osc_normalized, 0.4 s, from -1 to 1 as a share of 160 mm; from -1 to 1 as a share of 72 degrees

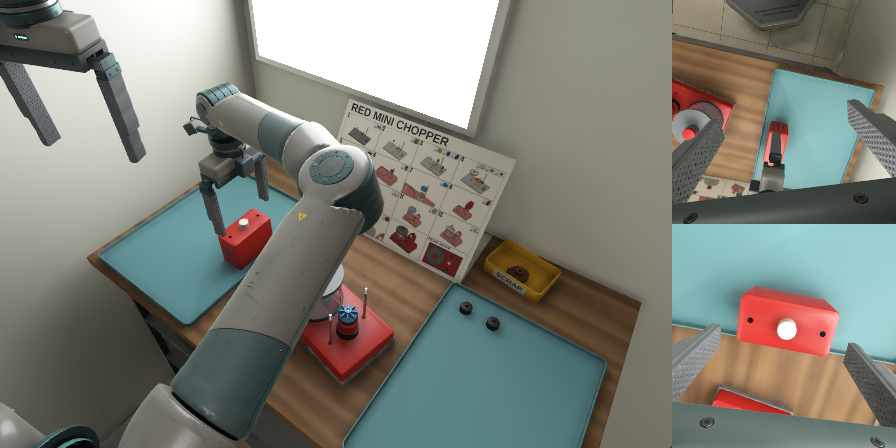R 664 -66 139, -1 -1 -100, 95 -32 -1, 128. L 436 2 461, 0 0 -100, 0 100 0, 128. Camera 48 -456 803, 68 19 -71, 27 -96 0

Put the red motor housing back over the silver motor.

[0.005, 0.010, -0.022, 0.006, -0.003, -0.012, -1.00, -0.001, -0.003, 0.000, 0.000, 0.000, 0.000, -1.00]
